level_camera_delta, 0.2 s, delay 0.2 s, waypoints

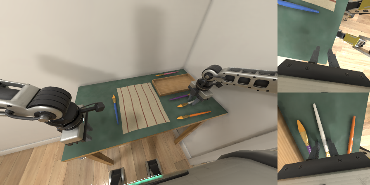R 327 458 341, 0 100 0, 31 0 -95, 28. L -199 384 124, 0 100 0, 27 0 -96, 28. Base. Head -12 48. Camera 470, 0 74 67, 100 0 0

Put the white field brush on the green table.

R500498499500500500473 L500499499 B500500500
